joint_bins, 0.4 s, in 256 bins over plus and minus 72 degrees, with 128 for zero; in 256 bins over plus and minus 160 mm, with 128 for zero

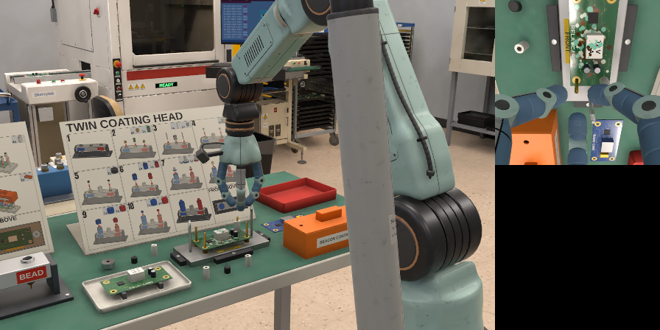R joints 13 12 106 3 53 30, 425 -98 972, -1 0 -100, 71 -70 -1, 22, tips 0 -19 147, 17 10 147, -17 10 147. Torso joints 227. Base. Camera -362 715 1394, 66 -70 -29, -73 -69 0

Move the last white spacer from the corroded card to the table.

131 141 121 129 122 125 40 128 128 128 128 128 128 128 128 128 128 128 128 128
